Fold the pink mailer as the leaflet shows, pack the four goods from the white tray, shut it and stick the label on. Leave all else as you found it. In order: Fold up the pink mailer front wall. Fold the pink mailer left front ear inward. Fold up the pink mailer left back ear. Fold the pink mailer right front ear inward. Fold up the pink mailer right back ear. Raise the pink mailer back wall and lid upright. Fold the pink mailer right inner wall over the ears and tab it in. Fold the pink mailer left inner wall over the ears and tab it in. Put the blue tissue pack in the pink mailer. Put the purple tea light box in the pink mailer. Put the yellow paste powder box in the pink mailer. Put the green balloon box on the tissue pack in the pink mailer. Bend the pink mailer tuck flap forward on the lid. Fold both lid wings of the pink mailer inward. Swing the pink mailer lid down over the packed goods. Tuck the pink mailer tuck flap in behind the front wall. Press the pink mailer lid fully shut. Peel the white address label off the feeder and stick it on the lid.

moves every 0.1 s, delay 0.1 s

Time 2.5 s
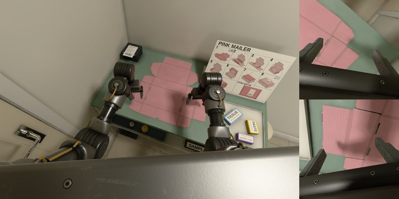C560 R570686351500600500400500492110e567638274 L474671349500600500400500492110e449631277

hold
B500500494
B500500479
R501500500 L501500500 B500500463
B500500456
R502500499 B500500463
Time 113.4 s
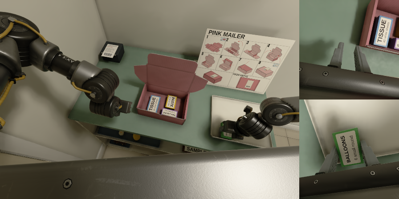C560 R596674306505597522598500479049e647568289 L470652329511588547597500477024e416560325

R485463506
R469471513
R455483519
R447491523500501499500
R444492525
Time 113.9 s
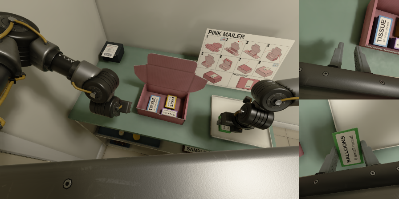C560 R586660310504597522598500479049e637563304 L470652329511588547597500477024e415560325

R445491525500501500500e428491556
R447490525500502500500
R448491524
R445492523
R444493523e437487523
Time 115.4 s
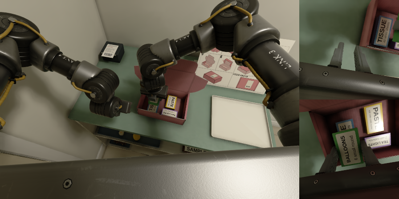C561 R506654340506597521597499476049e552556337 L471652329512588547597500477024e416560325

hold
hold
hold
R500517504
R501534508501500501500e498522497
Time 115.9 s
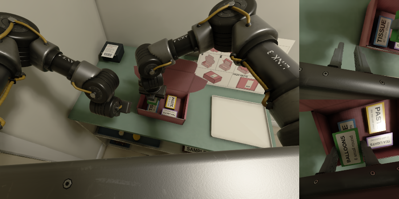C560 R505654340506597522597500476049e552556337 L470652329511588547597500477024e416560325

R502542507
R501537504
R500530500
R500523499500500500509
R500513499
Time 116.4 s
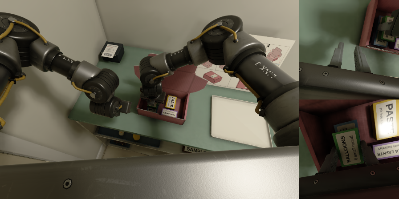C561 R505671342505597522597500476049e551568335 L470652329511588547597500477024e415560325

hold
hold
R500497500
R500482500
R499464499
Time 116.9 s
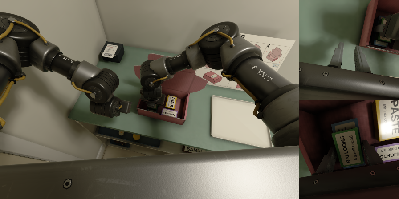C560 R505674342505597522597500476058e551570334 L470652329512588547597500477024e416560325

R499450497
R499449495
R500466496
R500485498
hold
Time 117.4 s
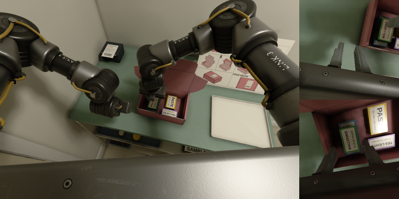C560 R505654341505597523597501476058e553556337 L470652329512588547597500477024e416560325

hold
hold
hold
B499500499
B490500492
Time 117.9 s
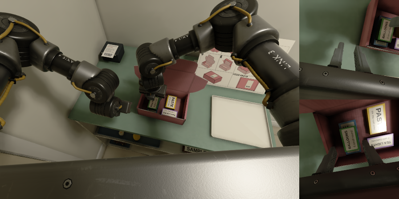C560 R505654341505597522597500476058e553556337 L470652329512588547597500477024e416560325

B476500479
B466501469
B465501469
B476501480
hold
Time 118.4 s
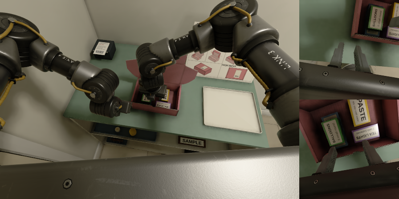C560 R505653341505597522597500476058e552556337 L470652329512588547597500477024e415560326

hold
hold
hold
hold
hold
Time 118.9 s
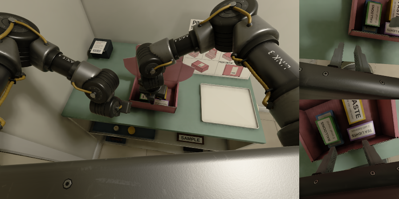C561 R506654340505597522597500476058e554556335 L471653328512588546597499477024e416560323

hold
hold
hold
hold
hold
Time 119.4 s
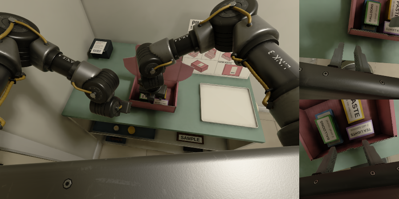C561 R505654341505597522597500476058e553556336 L471652329512588547597500477024e416560324

R517483499500511503460e515479503 L497492516496489496540
R532468500499522505460e532466505 L492486535491478491540
R542458502498529506460e544455502 L489482547489472488540
R543458500497530507460e546456499 L489481546489472488540
R544458499497530507469e549459494 L489481544489471489540
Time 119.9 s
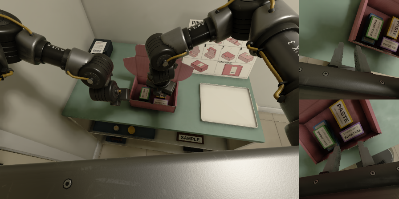C560 R515643341505598520589505454031e563545338 L468647340510591541599489500024e408555323

R542457500498530506500 L490479544489471489540
R535460504498530506500 L490483543489472489540
R525459512499529506500 L489481545489472488537
R510462523500528506500e516466489 L488482546489471488500
R496465531502527505500e497465492 L489482545489472489500
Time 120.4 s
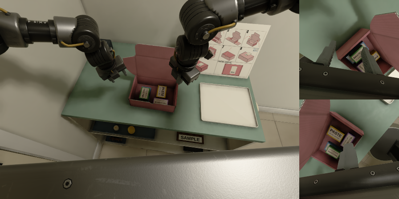C560 R532623343502599515554512417000e585528334 L462638362511595528583476550064e401549322

R485465538504527504500e484473496 L489482545489472489500
R480466541504527504500 L489483541490473489500
R478467543504527504500e471480498 L493489527494482493500
R479469541504525504500e468478497 L497495512
R485479527503517502500e476485497
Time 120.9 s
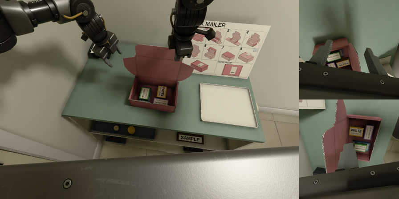C561 R527607361502598519510518402000e579516332 L457631381518597518549475584072e407548323

R493490510
hold
R502500500
hold
hold
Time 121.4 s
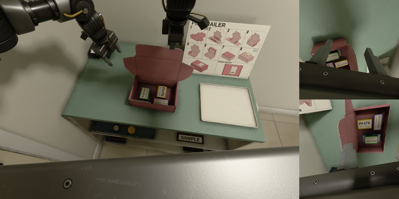C560 R523601368504598521495521402000e572512331 L457630382518597518548475584072e407548324

hold
R499500500 L499500500
hold
hold
hold
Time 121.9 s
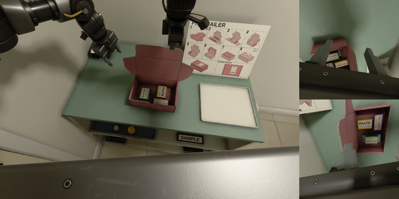C560 R523601368504598521495521402000e573512331 L457630382518597518548475584072e407548324

R497503511497504502500
R493506520495508503500
R492509521495509503500
R494510516496506502500
R497511508498503501500
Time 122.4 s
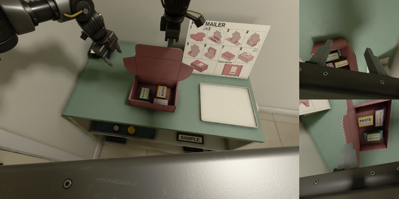C560 R521603374502599516487516402000e568516333 L457630382518597518548475584072e407548324

R499512501
R499509494502500500500
R499506490504500499500
R498507487505500499500
R498509486505500499500
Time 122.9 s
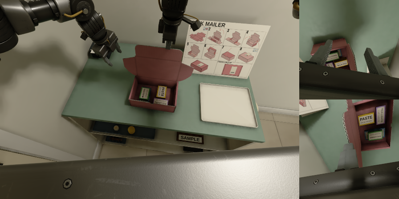C560 R519607375502599516484516403000e567519334 L457630382518597518548475584072e407548324

R498510485505500499500
R498511484506500499500
R497512484507500499500e499499500
R497513484507499499500
R497513484508499498500
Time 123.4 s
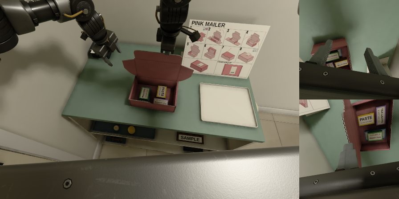C560 R518608367504596527484528405000e569517334 L457630383518597518548475584072e407548324

R498514485509499498500
R498515487510500498500
R498517489511500498500e478501500
R498519490511500498500e470498498 L500501502
R498520491511500498500e468502499
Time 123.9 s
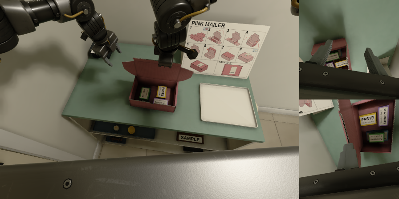C560 R517611359507590543485544411000e563517333 L457630383518597518548475584072e407548324

R499522491511500498500
R499526492510500498500
R499531497509499498500
R500533503507499499500
R502533509504500499500
